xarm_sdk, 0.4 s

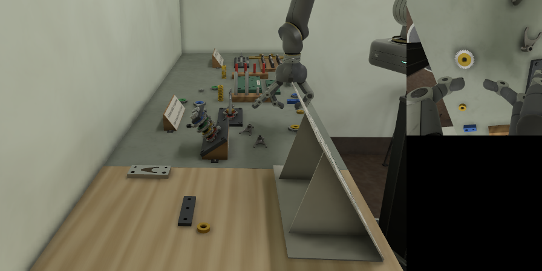R 372 -215 76, -1 0 -100, 83 -55 0, 36, tips 0 -31 158, 30 124 157, 0 29 161, -30 123 159. Base. Camera 1104 1016 552, -28 -88 -38, -95 31 -3
arm.set_servo_cartesian([372.4, -215.4, 76.1, -179.8, 0.3, 56.6])
arm.set_gripper_position(204)
arm.move_thumb(0.0, -31.3, 158.3)
arm.move_index(30.3, 124.5, 157.2)
arm.move_middle(0.0, 28.5, 160.6)
arm.move_ring(-30.3, 122.9, 158.6)
base.move(0.0, 0.0, 0.0)

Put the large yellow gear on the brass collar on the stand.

arm.set_servo_cartesian([365.9, -176.4, 32.6, -179.9, -0.2, 56.1])
arm.move_thumb(0.0, -31.4, 158.3)
arm.move_index(30.3, 124.2, 157.7)
arm.move_middle(0.0, 28.6, 160.5)
arm.move_ring(-30.3, 125.4, 156.2)
